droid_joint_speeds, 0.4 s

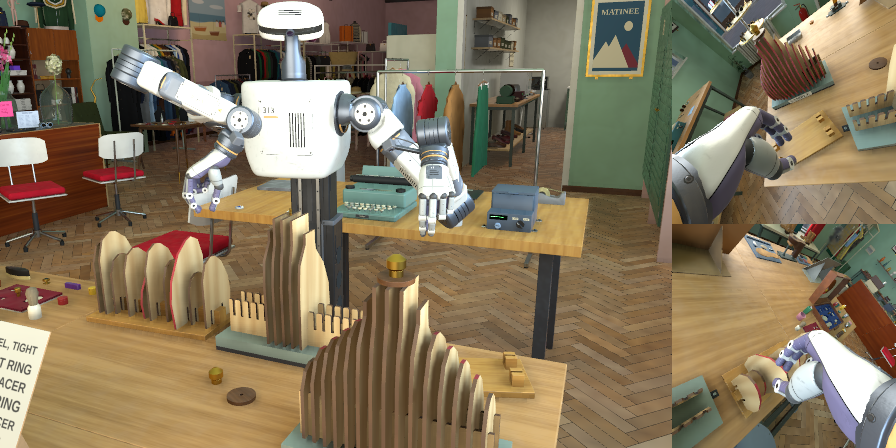R joints 114 15 -114 113 91 -100 157, 458 -87 316, 0 1 -100, 42 -91 -1, 18, tips 15 30 124, 23 64 125, 6 63 125, -10 40 67, -22 39 60. L joints 4 43 26 125 44 -100 14, 440 440 292, 0 0 -100, -98 -17 0, 23, tips 15 -28 124, 23 -66 126, 6 -66 125, -10 -40 66, -21 -39 59. Torso joints 768. Base. Camera 1703 600 637, -93 -27 -26, -28 96 -1

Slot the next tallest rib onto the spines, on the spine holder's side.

[0.04, 0.12, -0.32, -0.02, 0.36, 0.13, 0.59, 0.81, 0.000, 0.000, 0.000, 0.000, 0.000, 0.000, 0.000, 0.000, 0.000, 0.000, 0.000, 0.000, 0.000, 0.000, 0.000, -0.01, 0.00, 0.01, 0.00, 0.00, 0.01, -0.01, 0.76, 0.000, 0.000, 0.000, 0.000, 0.000, 0.000, 0.000, 0.000, 0.000, 0.000, 0.000, 0.000, 0.000, 0.000, 0.000, 0.002, 0.000, 0.000, 0.000]
